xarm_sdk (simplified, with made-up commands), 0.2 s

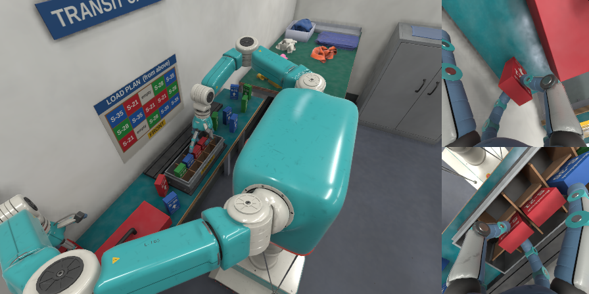R 389 -70 84, -1 17 -98, 100 0 -1, 24, tips 0 -19 124, 86 0 116, 0 19 124, -87 0 116. L 521 494 81, 1 -1 -100, -97 -25 0, 21, tips 0 18 123, 96 0 109, 0 -17 124, -93 0 112. Base. Camera -2 472 744, 33 -60 -73, -88 -47 -2
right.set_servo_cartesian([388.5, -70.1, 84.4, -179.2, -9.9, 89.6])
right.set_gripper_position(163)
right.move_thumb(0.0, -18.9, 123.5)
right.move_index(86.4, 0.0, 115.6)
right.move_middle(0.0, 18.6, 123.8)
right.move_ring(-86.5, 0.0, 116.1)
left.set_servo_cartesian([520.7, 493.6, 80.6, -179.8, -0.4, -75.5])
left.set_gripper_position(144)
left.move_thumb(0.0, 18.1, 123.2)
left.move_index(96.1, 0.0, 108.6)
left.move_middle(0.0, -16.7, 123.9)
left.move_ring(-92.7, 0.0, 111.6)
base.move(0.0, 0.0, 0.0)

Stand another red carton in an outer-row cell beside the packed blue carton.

right.set_servo_cartesian([388.1, -70.5, 98.0, -179.2, -10.0, 89.6])
right.set_gripper_position(173)
right.move_thumb(0.0, -19.3, 123.4)
right.move_index(90.4, 0.0, 113.6)
right.move_middle(0.0, 19.1, 123.8)
right.move_ring(-90.5, 0.0, 113.1)
left.set_servo_cartesian([520.3, 493.2, 82.0, -179.7, -0.4, -75.5])
left.set_gripper_position(37)
left.move_thumb(0.0, 16.1, 122.2)
left.move_index(95.1, 0.0, 109.6)
left.move_middle(0.0, -11.6, 122.5)
left.move_ring(-96.2, 0.0, 108.3)
